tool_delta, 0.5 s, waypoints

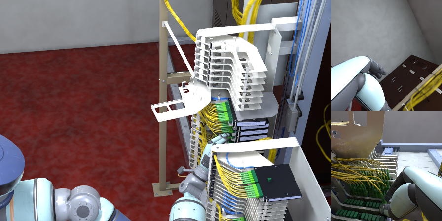R 226 1323 1398, 72 -8 69, -1 -99 -11, 0, tips 16 37 124, 16 56 124, 7 45 62, -10 43 56. L -632 1139 1426, 93 -5 36, 36 20 -91, 96, tips 15 12 123, 21 -106 124, 4 -106 125, -13 -107 122. Camera 2306, 1 65 76, 100 -1 0

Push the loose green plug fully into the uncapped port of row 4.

R499501503500500500501t501516494i503486494m500500500r500500500 L500500500
